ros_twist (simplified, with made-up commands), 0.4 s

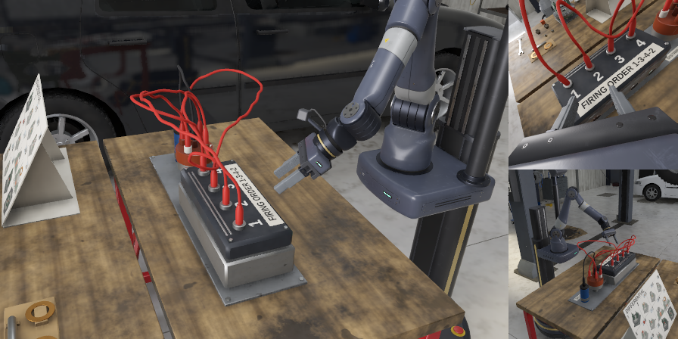R 546 147 206, 66 -30 -69, -42 -91 -1, 60. Base. Camera 1002 1025 779, -36 -80 -49, -92 39 3

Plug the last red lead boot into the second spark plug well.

twist: {linear: {x: -0.116, y: 0.053, z: 0.017}, angular: {x: 0.00, y: 0.00, z: 0.00}}
gripper: {position: 0.060}
cmd_vel: {linear: {x: 0.000, y: 0.000}, angular: {z: 0.000}}
